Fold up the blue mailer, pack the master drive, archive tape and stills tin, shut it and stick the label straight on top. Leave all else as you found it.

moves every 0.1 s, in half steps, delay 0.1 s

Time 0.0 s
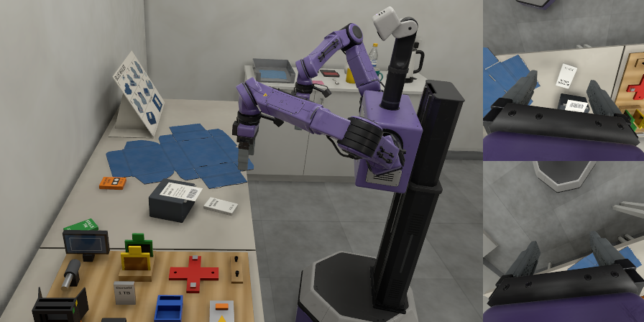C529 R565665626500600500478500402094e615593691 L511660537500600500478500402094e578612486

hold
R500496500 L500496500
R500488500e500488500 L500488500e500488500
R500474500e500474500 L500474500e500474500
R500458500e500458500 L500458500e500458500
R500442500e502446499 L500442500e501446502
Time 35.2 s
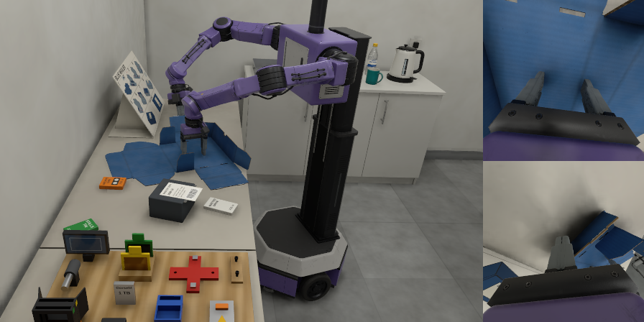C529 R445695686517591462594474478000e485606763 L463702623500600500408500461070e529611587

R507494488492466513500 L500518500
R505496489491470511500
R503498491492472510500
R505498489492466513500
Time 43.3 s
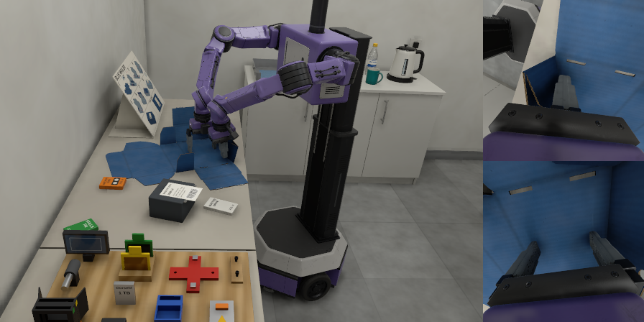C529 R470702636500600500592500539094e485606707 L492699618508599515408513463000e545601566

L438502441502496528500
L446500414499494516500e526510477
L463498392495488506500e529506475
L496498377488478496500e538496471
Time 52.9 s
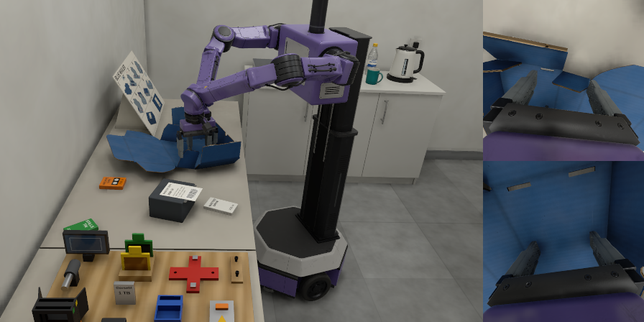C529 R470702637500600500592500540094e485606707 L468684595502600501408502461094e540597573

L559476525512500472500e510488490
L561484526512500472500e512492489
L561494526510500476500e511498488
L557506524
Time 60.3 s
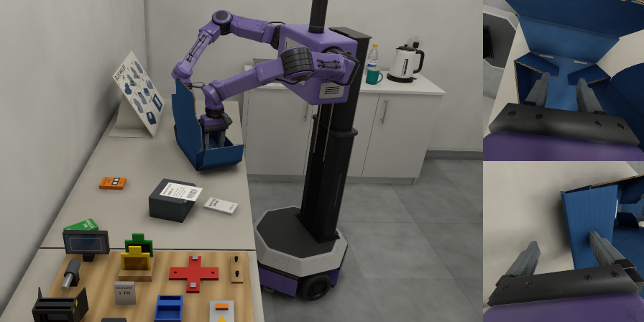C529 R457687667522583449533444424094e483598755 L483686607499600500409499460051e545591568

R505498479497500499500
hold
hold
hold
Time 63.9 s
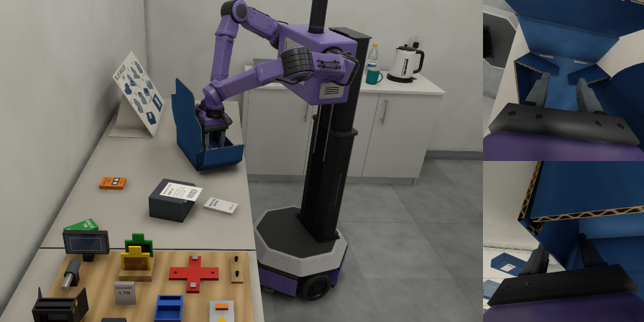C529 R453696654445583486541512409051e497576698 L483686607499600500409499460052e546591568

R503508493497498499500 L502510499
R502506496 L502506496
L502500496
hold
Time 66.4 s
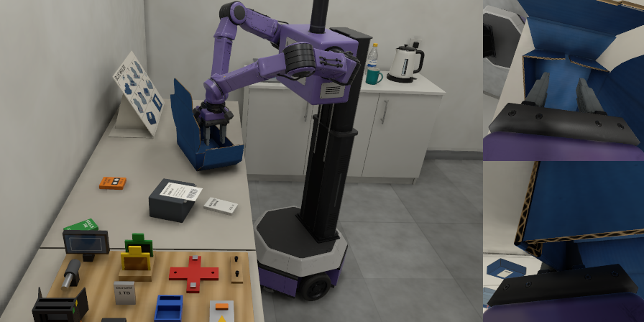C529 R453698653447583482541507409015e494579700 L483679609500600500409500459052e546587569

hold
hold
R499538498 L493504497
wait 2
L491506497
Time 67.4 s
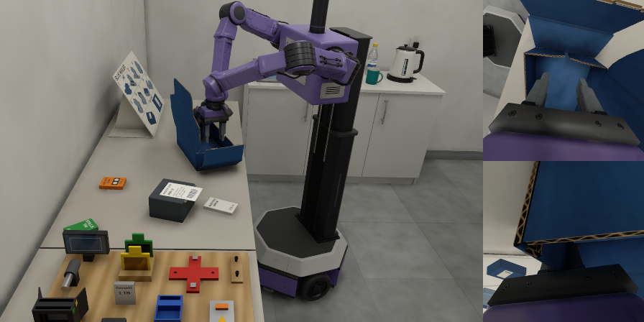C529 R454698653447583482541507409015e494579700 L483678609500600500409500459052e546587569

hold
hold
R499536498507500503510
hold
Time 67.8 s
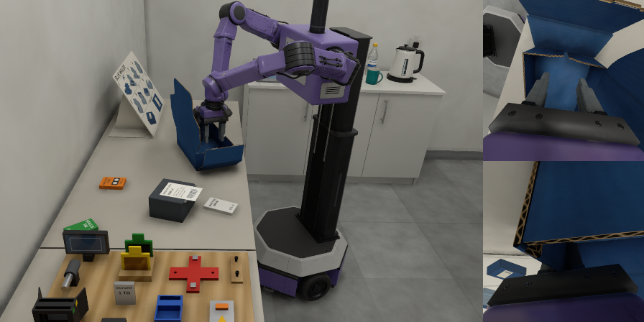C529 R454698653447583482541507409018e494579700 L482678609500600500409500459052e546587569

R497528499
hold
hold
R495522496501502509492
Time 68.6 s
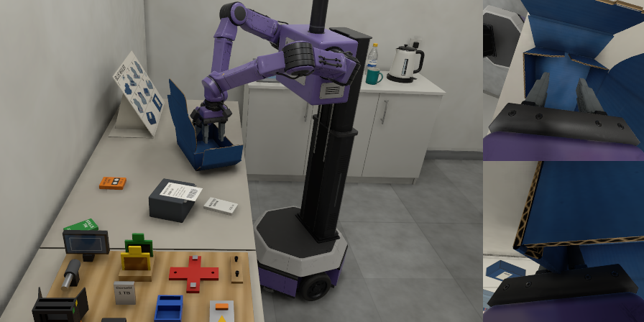C529 R454699654449585485542509410019e495579699 L482679609500600500409500459052e546587569

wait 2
R494522499501502509491
R493522500
R492522503501500509500
R492522506
R492522506501500509493
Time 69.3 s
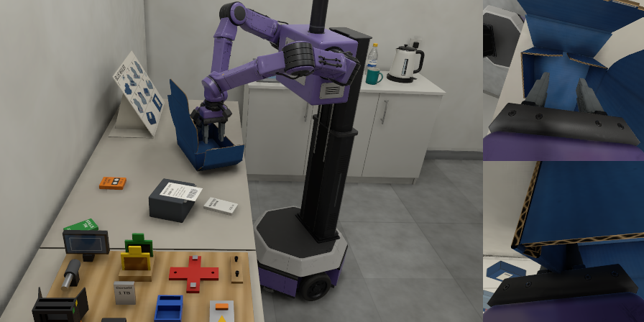C529 R454699653449585484541508409016e495579699 L482679608500600500409500459052e546587569

hold
hold
hold
R490526507505498511508
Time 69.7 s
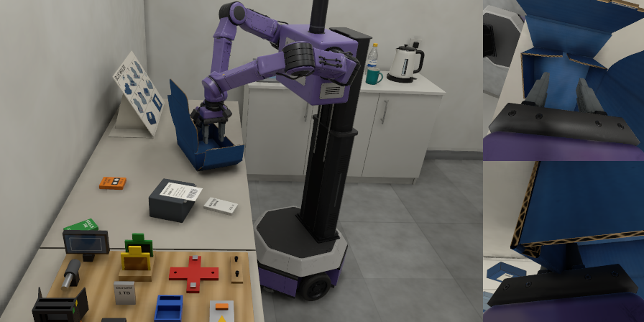C529 R454699653449585483541506409015e494579700 L482679608500600500409500459052e546587569

R490530507
R490532510
hold
R490534510
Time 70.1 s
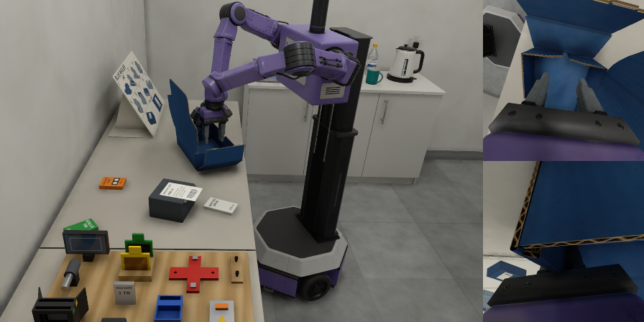C529 R454699654449584484541508409016e495579699 L482679608500600500409500459052e546587569

hold
hold
hold
hold
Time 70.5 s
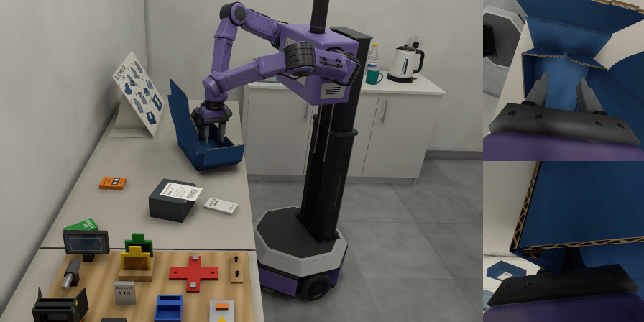C529 R454699654449584485541508409016e495579699 L483679608500600500409500459052e546587569

hold
R490534507501498509510 L502482496500484500540
R490534507501498509504 L509462492500468500540e524474489
R492534503 L509450492500454500540
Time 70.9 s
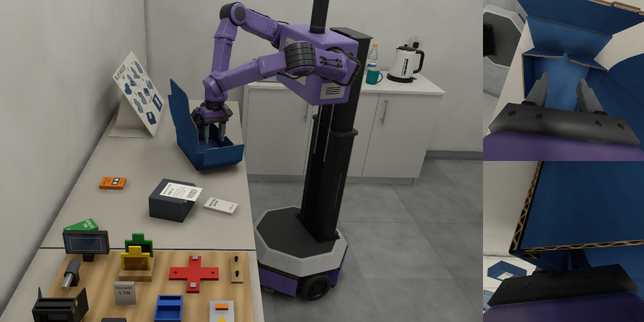C529 R454700654449585485541509409025e495579699 L483678608500600500410500457067e546587569

R494534502 L505450494500448500512
L503458493501446497500
L502466492501446497500
R491534501 L504476485501446497500
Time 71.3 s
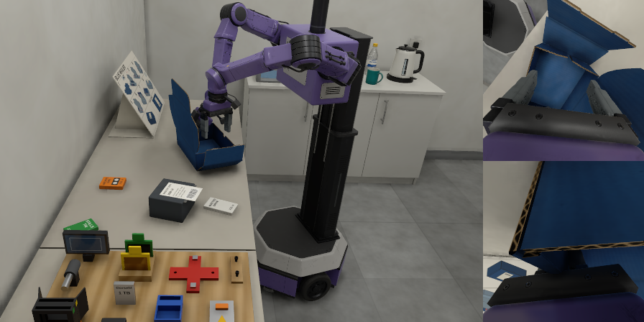C529 R454700654449585486541509409020e495579698 L485670607499600500424499435094e550581568

R491532501 L505484479499446498500e519478496
R493526500 L507494471500446500500
R493520500 L509500467502446499500
R494516499497500509500 L510502462502446499500
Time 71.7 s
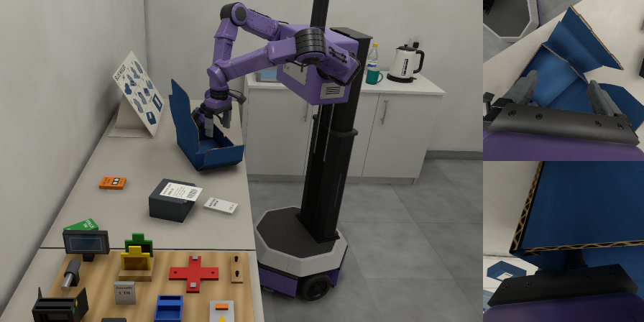C529 R454700654449585486541510409020e495579698 L487667603499600500449500414094e553576568

R496512498 L514502457501446497500
R498512497 L516502453499446498500
R498512497498502508500 L518502449499446498500
L519502443500444500500e532490483
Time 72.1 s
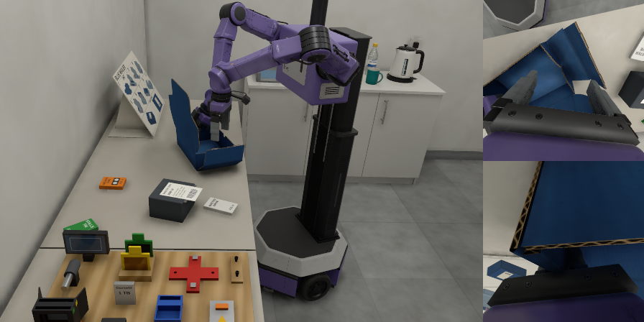C529 R454699654448584485541510409020e495579699 L489667597500600500475500403094e557574566

L520502440500444500500e535494481
L520502438500446500500
L520502438500446500500
L519502439499446498500
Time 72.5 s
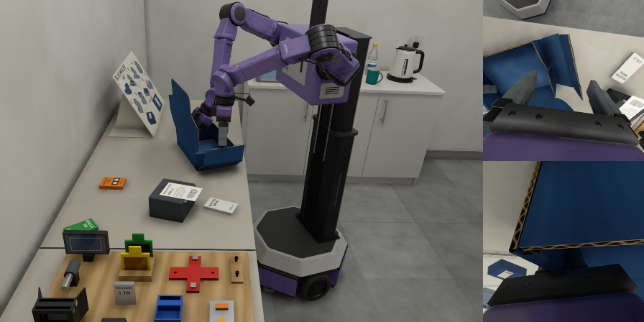C529 R454699654447584486541510409020e495579699 L493667587499600500503500400094e563573563

L519502443499446498500
L517502447499446498500
L519504446503448501500e531498486
L524512433513462505500e556522462
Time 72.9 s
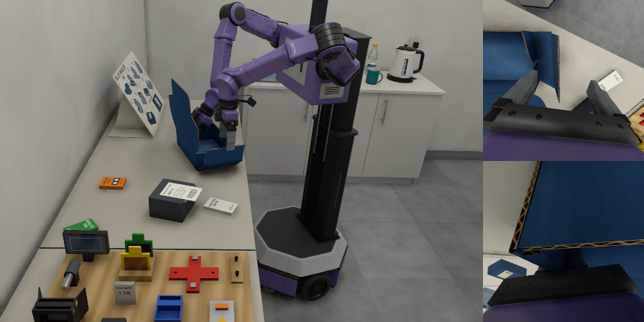C529 R454699654447584485541510409020e495579699 L495667580500600500528500404094e566571563

L532522420526478509500e581552442
L532542422531490513500e584568438
L526560436533496513500e568578446
L512586468531500513500e536576461
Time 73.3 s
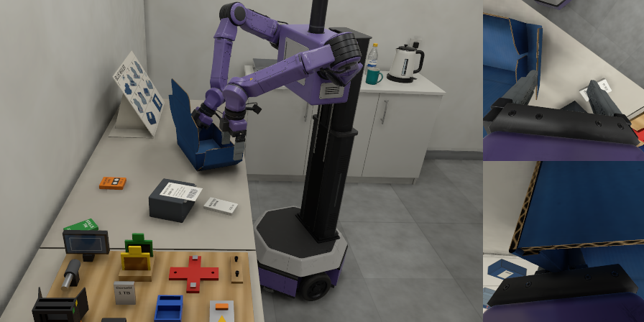C529 R454699654447584486541510409020e495579699 L500671568494599513540515410094e578579554

L498606497527500511500e504574473
L484614530525500512500
L476606553522500511500
L467566569523500513500
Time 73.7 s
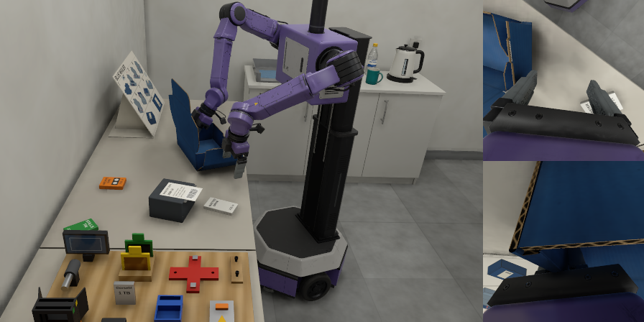C529 R454699654447584486541510409020e495579699 L500687570488595527539530413094e577590551

L463522576523500513500
L463494576525500512500
L464484575525500512500
L466492571524500510500
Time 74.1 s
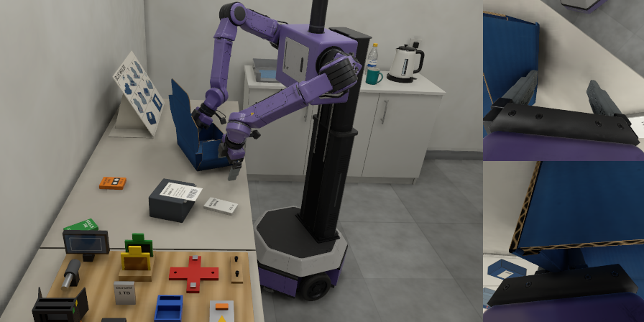C529 R454699654447584485541510409020e495579698 L495689581482590539537543417094e574594551

L465498573524500510500
L463496576523500509500e478528503
L462490579520500508500
L470488562
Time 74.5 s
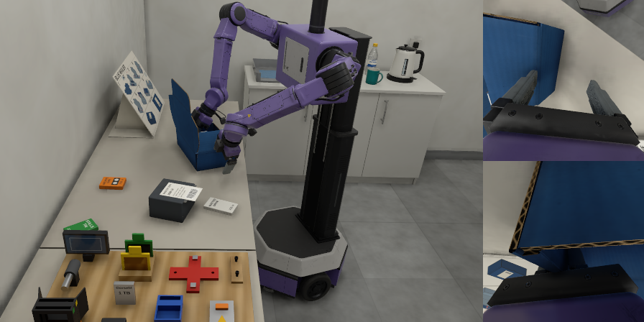C529 R454699654447584486541510409020e495579699 L490688592478584549534554423094e571597551

L481490540508500504500
hold
hold
hold
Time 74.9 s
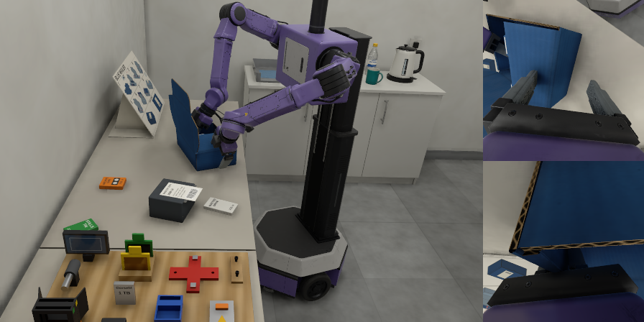C529 R454699654447584485541510409020e495579699 L488687597476582552533557425094e570598551

hold
L483494528495500496462
L473488552488500493500
L470494559475500488500
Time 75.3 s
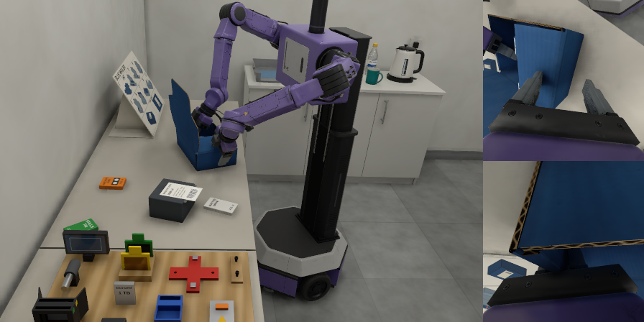C529 R454699654447584485541510409020e495579699 L486685600477583551534556424056e567596553

L475508549465500485500
L483520531458500481500
L490526517454500478500
L493530505451500478500e414442590
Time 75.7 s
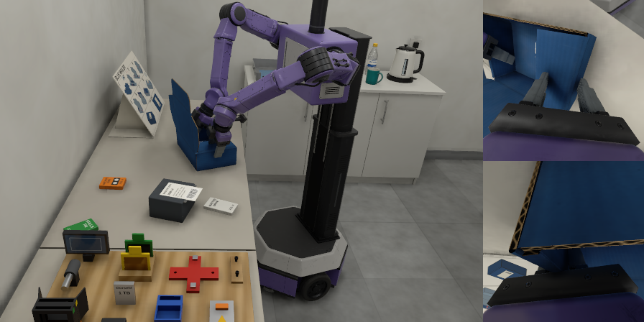C529 R454699654447584486541510409020e495579699 L484687606484592535538538416056e554586562

L497530495451500478500
L495532489451500478500
L495528482449500479500
L492524474447500483500
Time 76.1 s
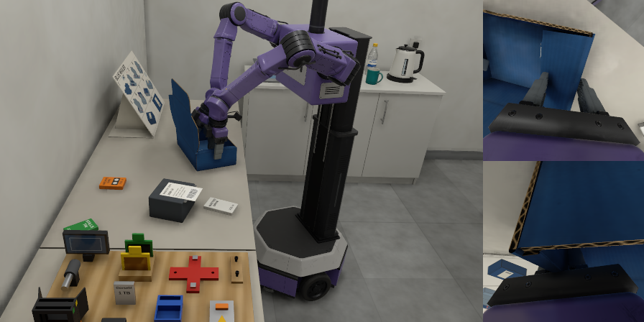C529 R454699654447584486541510409020e495579698 L484691605495599511541512409056e543579577

L490520468447500490500
L490518464449500503500
L489516459451504517500e467468605
L487514463456506528500e476464613
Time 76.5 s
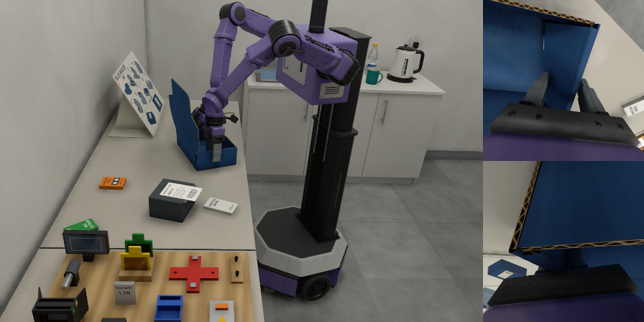C529 R454699654447584486541510409020e495579698 L482694601497599484541487410056e535575592

L485510467463508538500e480464630
L481508476471510542500e484470637
L480506482479510544500e488482642
L485506489487508541500e491494615
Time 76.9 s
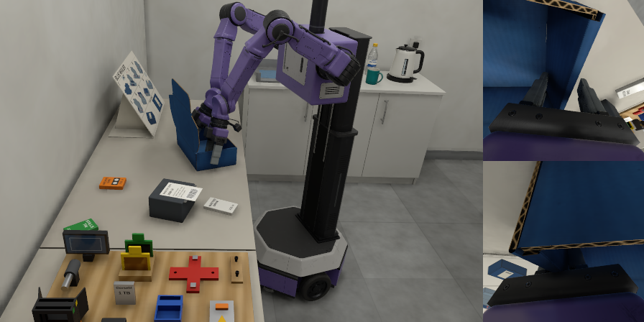C529 R454699654447584486541510409020e495579698 L480695597476592468540479411057e532571611

L493510493494506538500e496502547
L496512498499506534500e500508461
L496512501503504529500e501512417
Le501512427
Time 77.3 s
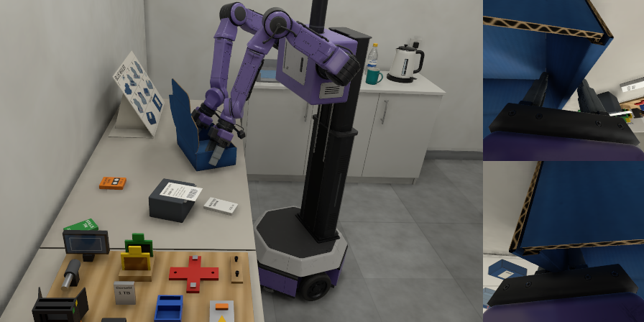C529 R454699654447584486541510409020e496579698 L479695597458585467541485410057e532571613

hold
hold
L497506499498500501500
L497504499
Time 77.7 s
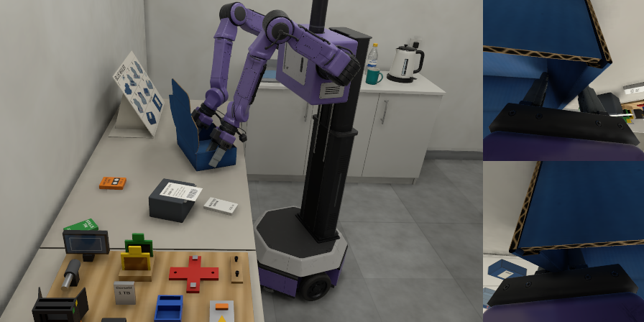C529 R454699654447584486541510409020e495579698 L479696597454583468541488410056e532572607

hold
hold
hold
L496506501500502500460
L496508501501502502460
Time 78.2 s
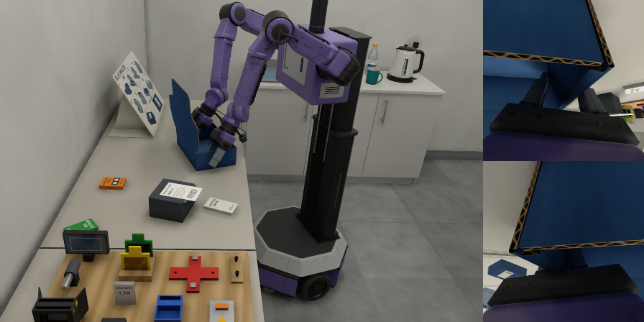C529 R454699653447584486541510409020e495579698 L479696597453583468541488409049e532572607

L495510496501502502465
L498512489
L497514495
L496516498
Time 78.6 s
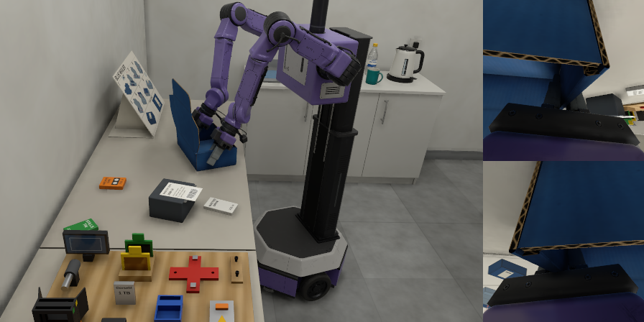C529 R454699653447584486541510409020e495579698 L479696597451582471540491409016e533572603

L498520497
L498526497499500498496
L497534495
L498542494
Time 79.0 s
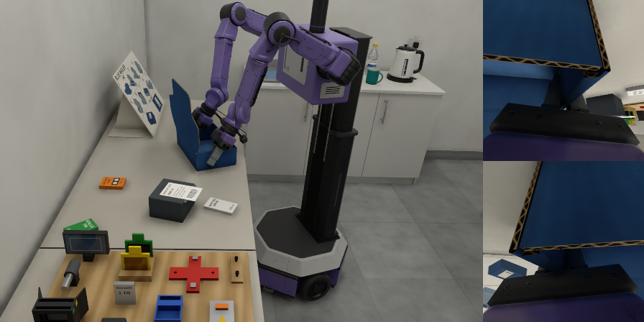C529 R454699654447584486541510409020e495579698 L479696597451582471540491409016e533573603

L500544493
L500544493
L500542493495500496500
L499540491
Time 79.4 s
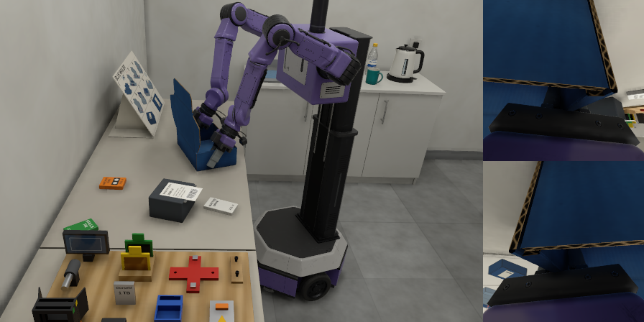C529 R454699654447584486540510409020e495579698 L479699597452583471540492409016e532575602

hold
L499538491
hold
hold
R495506496502500499500 L495506496500500500500
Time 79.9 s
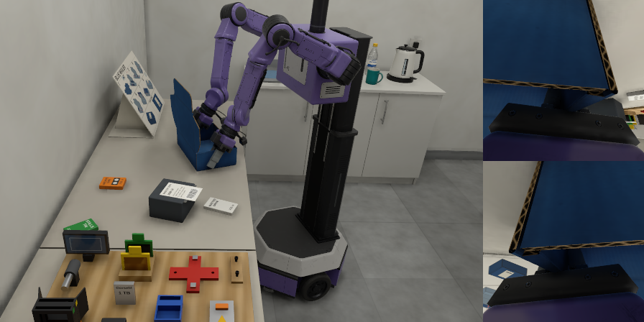C529 R454699654447584486540510409020e495579698 L479699597453584472540492409016e532575602

hold
R492504496500500500500 L492506496500500500500
R492504496
hold
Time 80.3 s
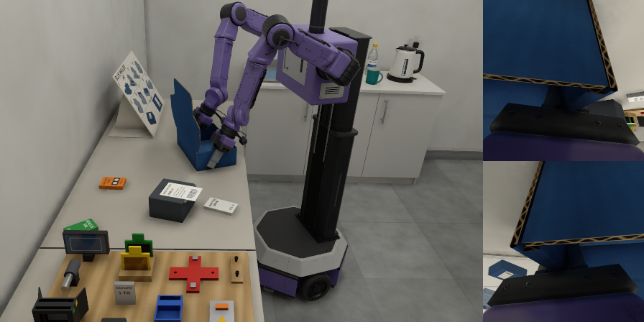C529 R454699654448585487541510409020e496579698 L479699597453584473541493409016e532575602

L495506496
R497502499500500500500 L497502499500500500500
hold
hold
